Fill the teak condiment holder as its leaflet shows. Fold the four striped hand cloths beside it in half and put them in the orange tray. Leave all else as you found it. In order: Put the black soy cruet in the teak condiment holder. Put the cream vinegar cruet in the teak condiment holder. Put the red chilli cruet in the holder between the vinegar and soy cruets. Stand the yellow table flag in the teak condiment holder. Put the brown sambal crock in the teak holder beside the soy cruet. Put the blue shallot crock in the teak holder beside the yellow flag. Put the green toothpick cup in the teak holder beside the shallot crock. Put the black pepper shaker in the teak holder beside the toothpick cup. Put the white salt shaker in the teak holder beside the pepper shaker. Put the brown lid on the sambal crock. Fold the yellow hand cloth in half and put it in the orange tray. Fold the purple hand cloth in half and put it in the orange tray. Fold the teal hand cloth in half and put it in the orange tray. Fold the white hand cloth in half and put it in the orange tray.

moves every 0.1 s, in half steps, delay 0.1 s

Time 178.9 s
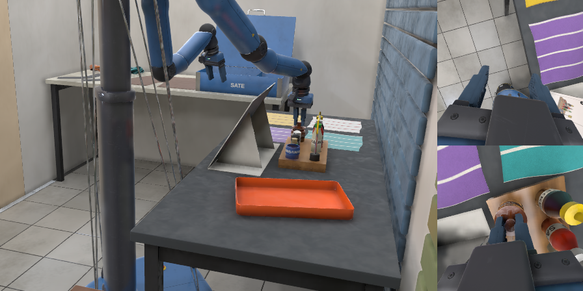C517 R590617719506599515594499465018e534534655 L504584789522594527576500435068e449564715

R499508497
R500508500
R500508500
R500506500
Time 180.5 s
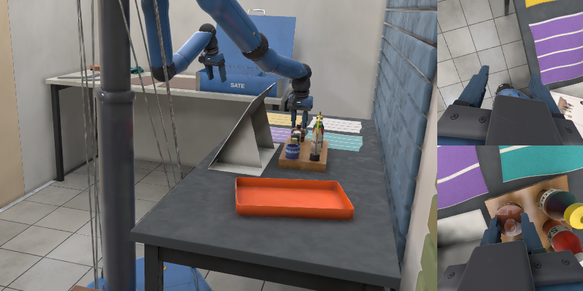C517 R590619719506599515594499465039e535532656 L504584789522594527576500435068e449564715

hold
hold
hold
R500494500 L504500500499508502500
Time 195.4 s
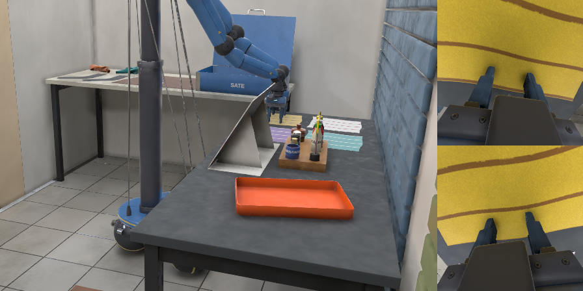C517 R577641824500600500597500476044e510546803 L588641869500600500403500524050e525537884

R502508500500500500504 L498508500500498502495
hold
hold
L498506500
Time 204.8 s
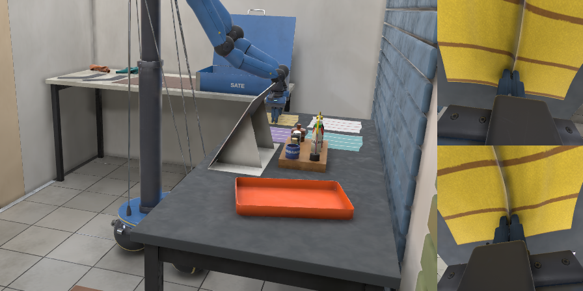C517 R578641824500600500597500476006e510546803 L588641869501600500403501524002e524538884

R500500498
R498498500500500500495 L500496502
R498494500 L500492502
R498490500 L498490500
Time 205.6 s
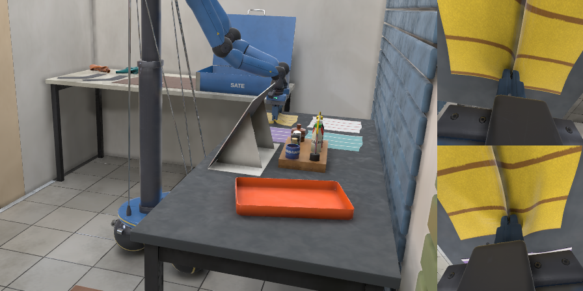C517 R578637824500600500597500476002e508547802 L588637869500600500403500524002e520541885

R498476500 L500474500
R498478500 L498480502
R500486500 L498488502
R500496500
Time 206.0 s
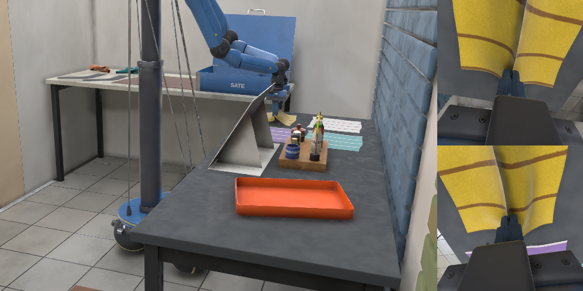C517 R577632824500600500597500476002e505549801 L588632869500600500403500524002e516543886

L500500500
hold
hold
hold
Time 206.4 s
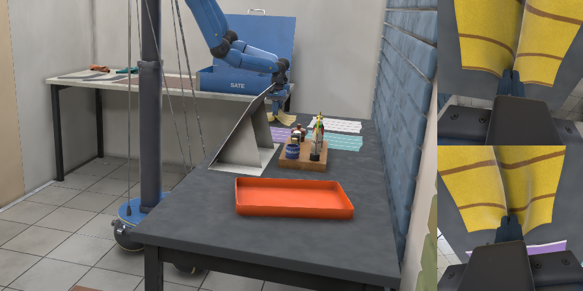C517 R577632824500600500597500476002e505549801 L588632869500600500403500524002e516543886

hold
R500500498
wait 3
R498490500 L500492500
R498480500500498500500 L500482500
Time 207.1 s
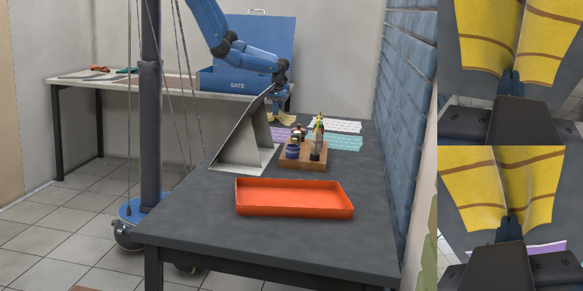C517 R578632824500600500597500476002e505549801 L588632869500600500403500524002e516543886

R498470500 L498472500
R500464498 L498464502
R500462498 L500462502
R500464500 L500464500
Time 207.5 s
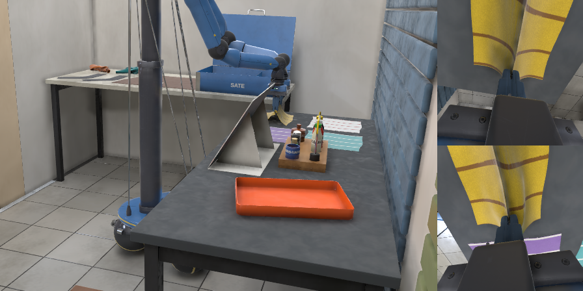C517 R578625824500600500597500477002e503550801 L588625869500600500403500524002e513545887

R500464500 L500462500
R500464500 L500462500
R498464500 L500464502
R498464502 L502466502
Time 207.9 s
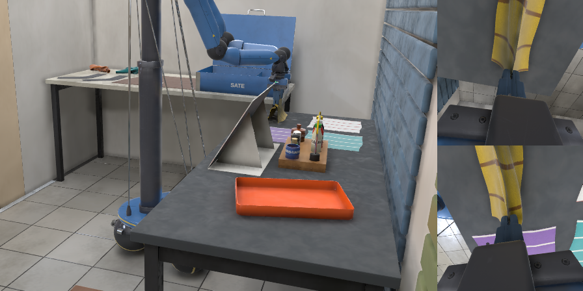C517 R578617824500600500597500477002e502550800 L588617869500600500403500524002e511546887

R500466504498504500500 L504466504500502502500
R500468508498506500500 L508468506500506500500
R498470512500508502500 L512472510500508500500
R498474516500510502500 L514474512500510500500
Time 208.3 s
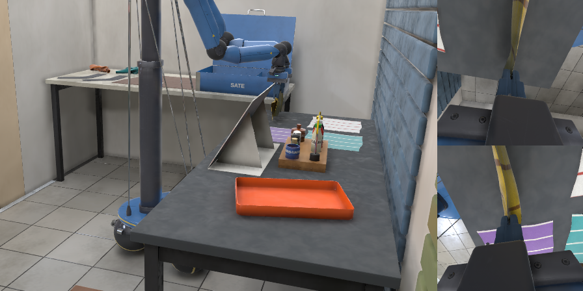C517 R577610826500600500597500474002e501550801 L590610870500600500404500526002e511546887

R498476520500512500500 L516476514500512500500
R496478522500514500500 L518476518502514500500
R496480526500516500500 L522478520502516500500
R496482530500518500500 L524482520500518500500
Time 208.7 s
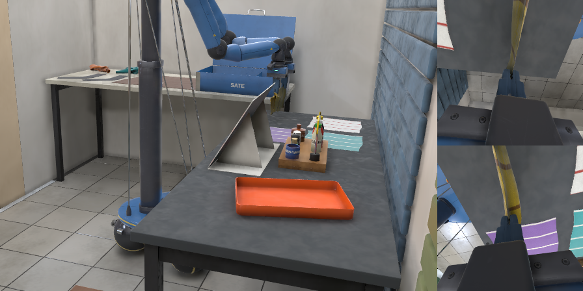C517 R577604830500600500594500465002e502550802 L593604874500600500407500536002e514545888

R496482532500520500500 L524484520500518500500
R498484532500520500500 L524484520500518500500
R498484532500518500500 L524482518500520500500
R496484532500518500500 L524482518500520500500
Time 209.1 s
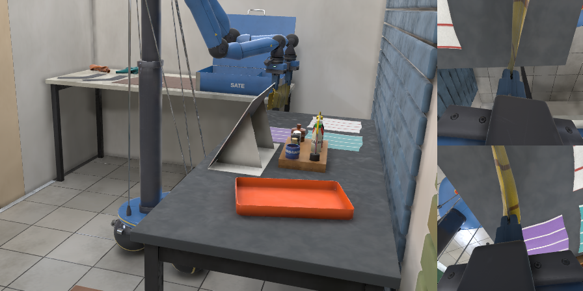C517 R576601837500600500587500451002e503549805 L599601878500600500413500549002e519541889

R496482534500520500500 L524482518500518500500
R498482534500518500500 L522482518500518498500
R498482534500518502500 L522482518500520498500
R498484534500520502500 L522484516500518500500
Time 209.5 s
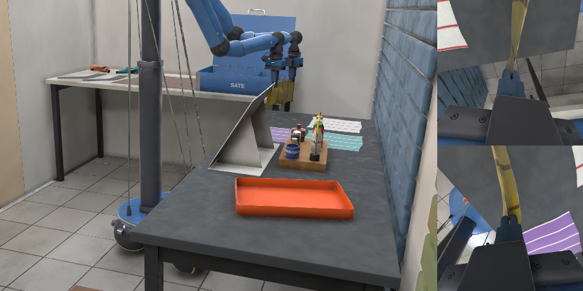C517 R576597845500600500580500439002e505547808 L604597882500600500421500561002e524538891

R498484534500518500500 L524482516502518500500
R498484534500518500500 L522484514502518500500
R500486526500514500500 L516486510500514500500
R500492516500508500500 L508490508500508500500
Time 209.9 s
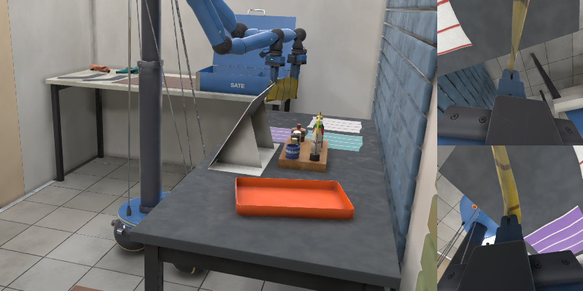C517 R576593853500600500570500429002e507545812 L609593885499600500430499571002e529534892

R498496506 L504496504500504498500
hold
L498498500500500500500
L500498500
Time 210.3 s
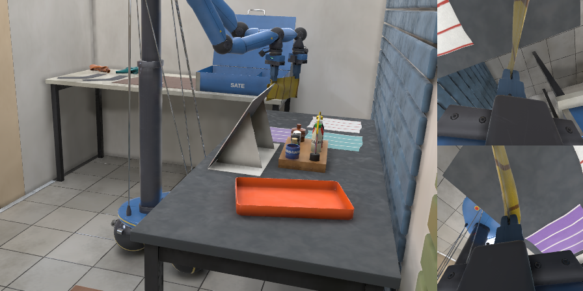C517 R576593854500600500569500427002e508545814 L610593886500600500432500573002e530533892

hold
L500500500
hold
hold
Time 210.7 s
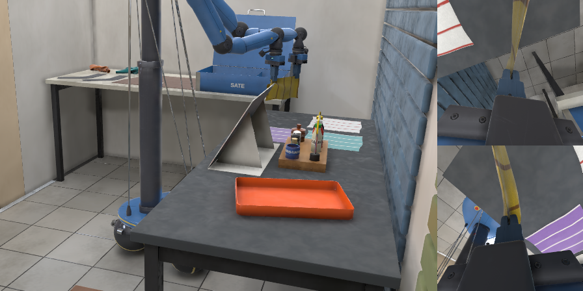C517 R576593854500600500569500427002e508545814 L610593886500600500432500573002e530533892

hold
hold
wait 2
B499499500
B495497497
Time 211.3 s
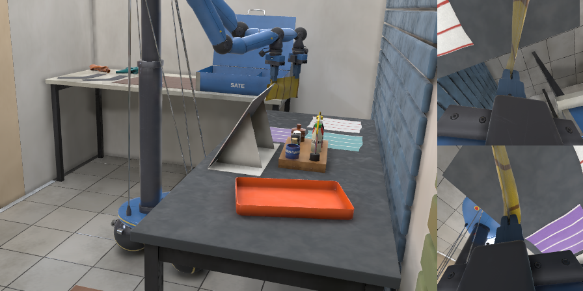C517 R576593854500600500569500427002e508545814 L610593886500600500432500573002e530533892

B488494491
B479491483
B470487477
B462484472
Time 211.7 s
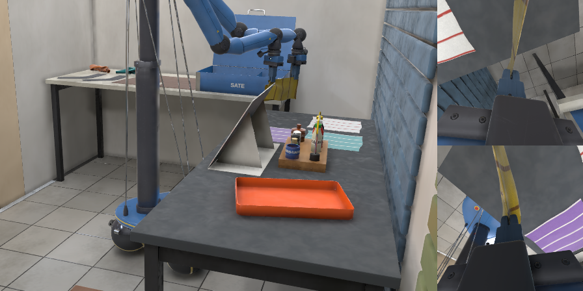C517 R572593849499600500567500425002e502544810 L607594879499600499434500575002e527533888

B456481467
B451479463
B446477460
B443476457
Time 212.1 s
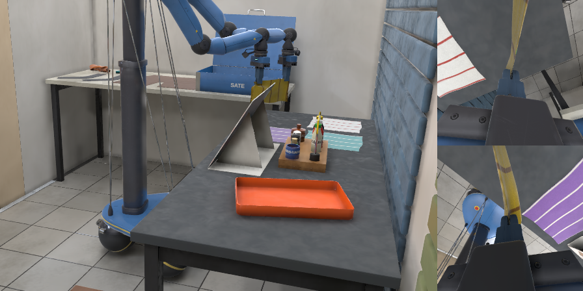C517 R552593828500600500559500419002e479545797 L589593855499600500442500581002e511533872

B441475455
B440475454
B440475455
B442476456
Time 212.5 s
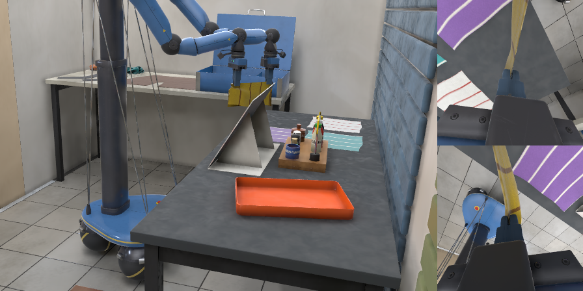C517 R522593803500600500547500412002e445545782 L563593825499600500453500588002e488533852

B446477459
B450479462
B455481466
B462483471
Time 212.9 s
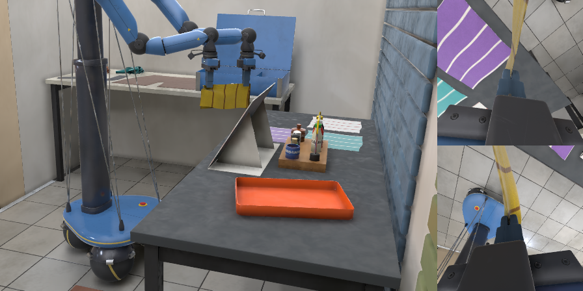C517 R490592785500600500535500406002e412545774 L534592801500600500465500594002e464533838

B470486476
B478490482
B485494489
B494497495
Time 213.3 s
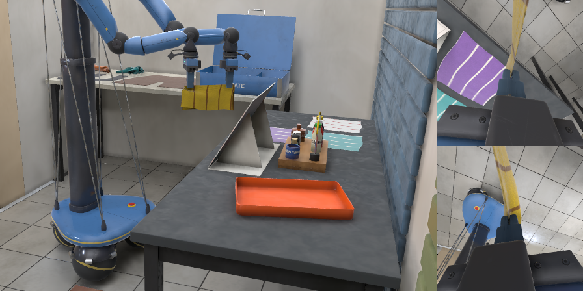C517 R471592775501600500528500404002e393545771 L516592788500600500472500596002e449533830

B501496498
B505491497
B506483494
B509475491
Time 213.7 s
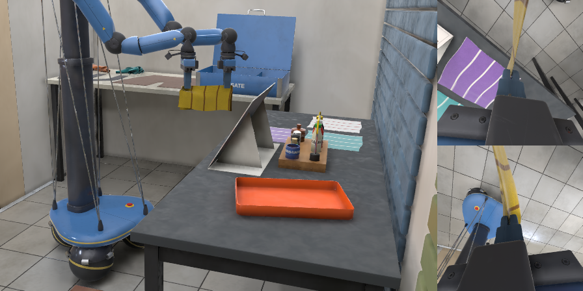C517 R470593773500600499527500404002e390545768 L515593785499600500473500596002e447533827

B511467488
B514461485
B516455483
B518451482
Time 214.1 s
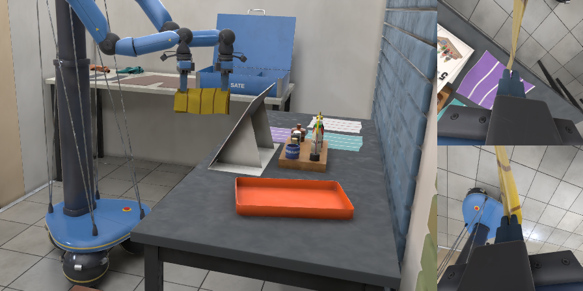C517 R465593754500600500523500403002e386545753 L511593765500600500477500597002e445533810

B519447481
B521444479
B522440477
B522437476
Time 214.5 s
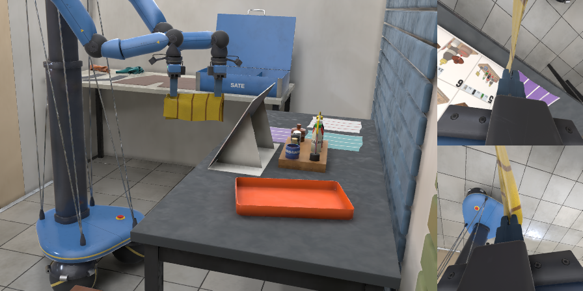C517 R458593723500600500517500402002e378545726 L503593730499600500483500599002e440533779

B523435476
B523435476
B523435476
B523436476
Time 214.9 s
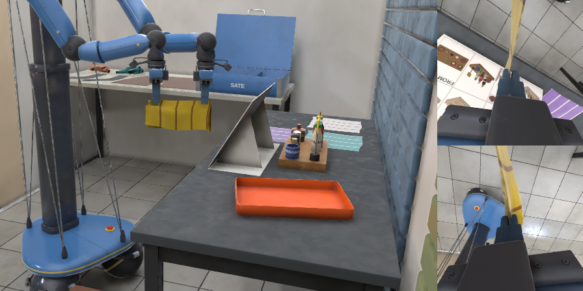C517 R444593684500600500510500400002e366545694 L490593688500600500490500600002e432533742

B523439477
B521442478
B520445479
B518449481
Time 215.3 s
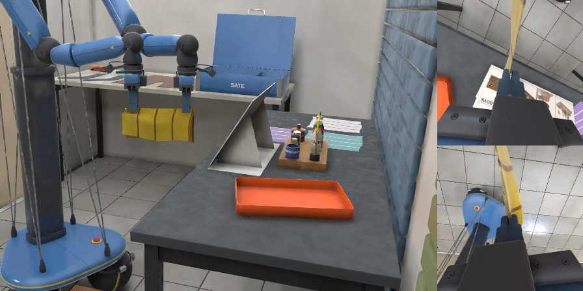C517 R429593649500600500503500400002e352545664 L476593650500600500498500600002e421533708

B517454483
B515460485
B513466487
B510473489
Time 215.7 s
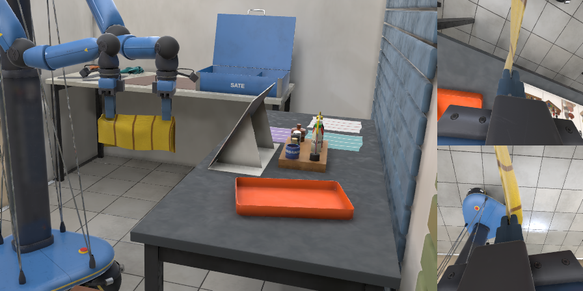C517 R416593622500600500497500400002e339545642 L462593621500600501503499600002e411533682

B507480492
B505487495
hold
B502499500
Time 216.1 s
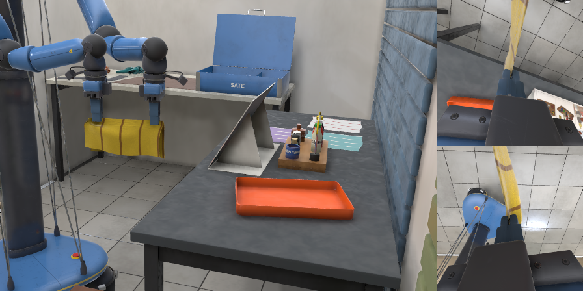C517 R409593611500600500495500400002e333545633 L456593608500600501506499600002e406533670

B503501500
B505502500
B508503500
B510503499
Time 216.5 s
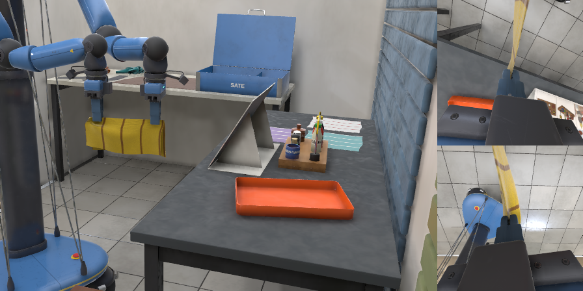C517 R411593611500600500495500400002e334545632 L457593608500600500506500600002e407533670

B513503499
B514504500
B516505500
B518506500
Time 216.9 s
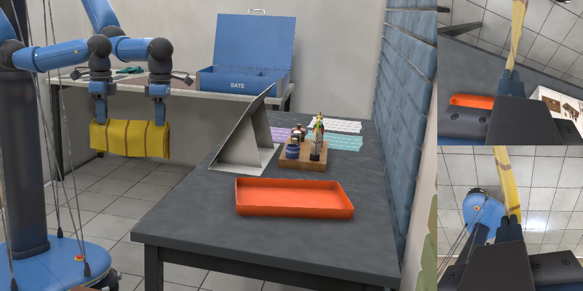C517 R415593607500600500494500400002e339545629 L462593604500600500506500600002e412533667

B521507500
B522508500
B524508499
B526508499
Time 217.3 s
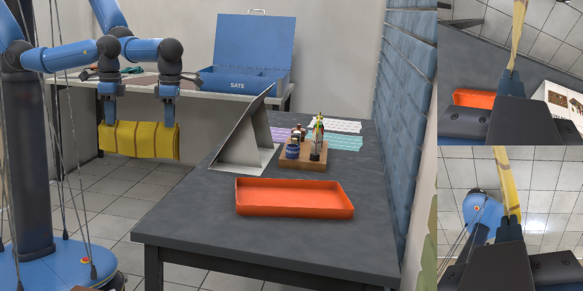C517 R424593603500600500494500400002e347545625 L470593600500600500506500600002e420533662

B527508499
B528509500
B529510500
B531510499
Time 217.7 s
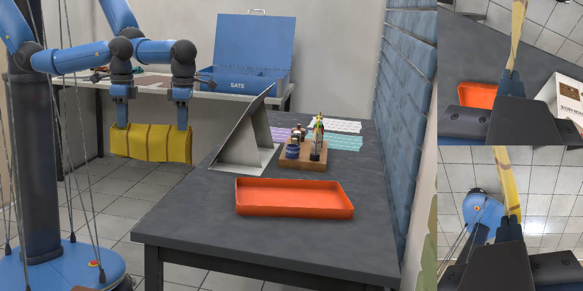C517 R434593596500600500494500400002e358545618 L481593593500600500506500600002e431533656

B532510499
B532511500
B532511500
B533511499
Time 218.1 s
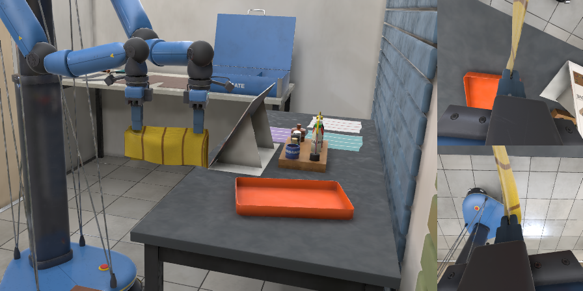C517 R447593589500600500494500400002e371545611 L494593586500600500506500600002e444533649

B534511499
B534511499
B533511499
B533511500
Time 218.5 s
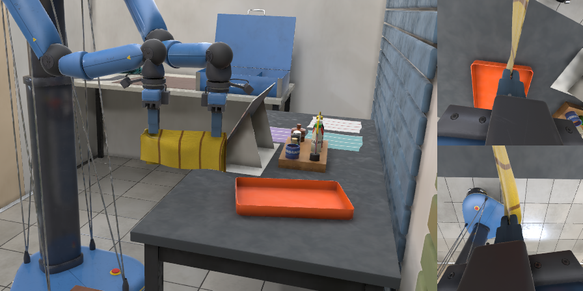C517 R461593581500600500494500400002e385545603 L507593578500600500507500600002e458533641

B533511500
B532510499
B531510499
B530510500
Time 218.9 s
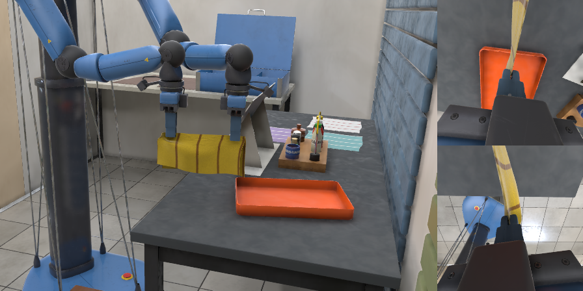C517 R474593574500600500494500400002e398545596 L521593570500600500507500600002e471533633

B530510500
B529509499
B527509499
B525508499
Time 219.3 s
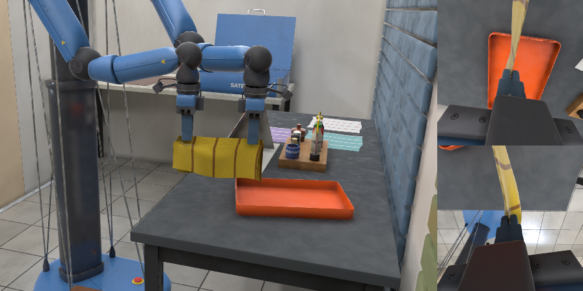C517 R486593567500600500493500400002e410545589 L533593563500600500507500600002e483533626

B524508500
B523507500
B521507500
B518506499
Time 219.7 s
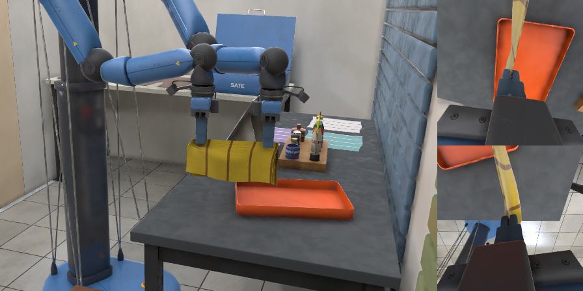C517 R496593561500600500493500400002e420545583 L543593557500600500507500600002e493533620

B516506499
B515505500
B513504500
B510503500
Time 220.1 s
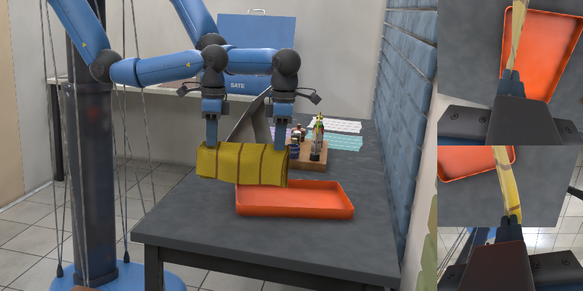C517 R503593557500600500493500400002e427545579 L550593553500600500507500600002e500533616

B507502500
B505502500
B503501500
hold
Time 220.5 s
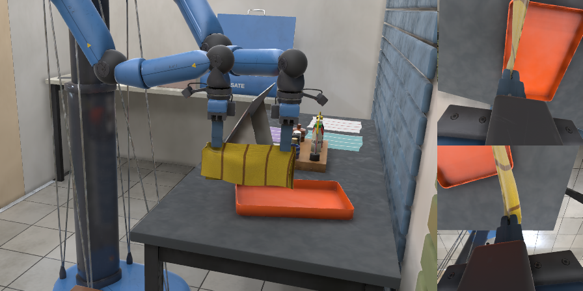C517 R506593555500600500493500400002e430545577 L553593551499600500507500600002e503533614

hold
hold
hold
hold
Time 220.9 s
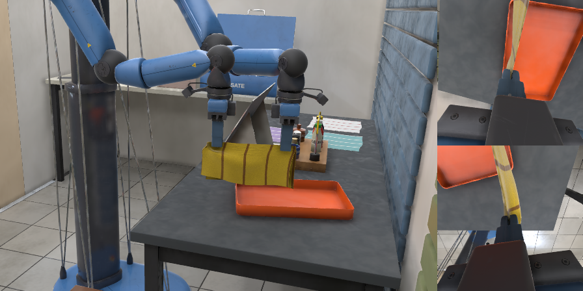C517 R506593555500600500493500400002e430545577 L553593551500600500507500600002e504533614

hold
hold
hold
hold
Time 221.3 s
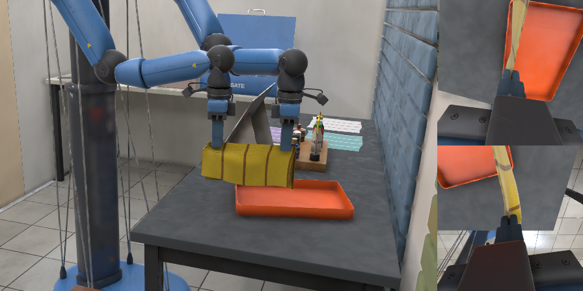C517 R507593555500600500493500400002e430545577 L553593551500600500507500600002e504533614

hold
hold
B502502501
B507505502
B514509503
